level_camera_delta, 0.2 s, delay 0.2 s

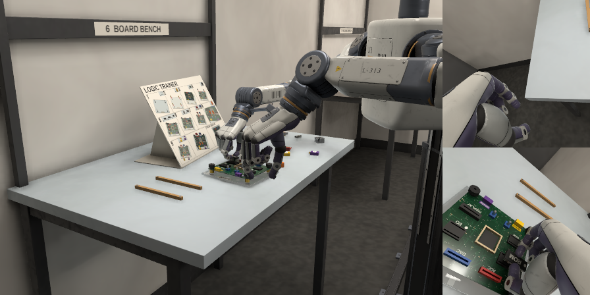R 33 399 1289, -2 100 -3, -64 -4 -77, 4, tips 18 33 106, 18 59 108, 6 45 63, -10 42 56, -22 42 51. L 80 270 784, 1 100 0, 100 -1 3, 16, tips 15 -25 124, 15 -68 126, 7 -44 74, -10 -41 66, -21 -39 60. Base. Camera 433, 0 27 96, 100 0 0

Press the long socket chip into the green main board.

R501502500500500500496t500504498i501494497m500500500r500501500l501500500 L500500500500500500499t501500500i500500500m500500499r500500500l500500500 B500500500
